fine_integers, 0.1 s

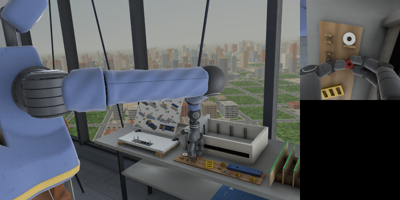R 871 -149 15, 0 0 -100, 97 23 0, 14, tips 0 -23 159, 15 10 161, -15 17 160. Base. Camera -163 -959 684, 64 73 -23, 74 -67 -8
87083,-14937,1538,-19408,-24653,1,1393,0,-2278,15895,1517,1046,16145,-1517,1685,15983,0,0,0

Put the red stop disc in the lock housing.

87074,-15026,1474,-19411,-24648,7,0,0,-1873,15781,1517,876,15830,-1517,1404,15897,-7,-1,-1
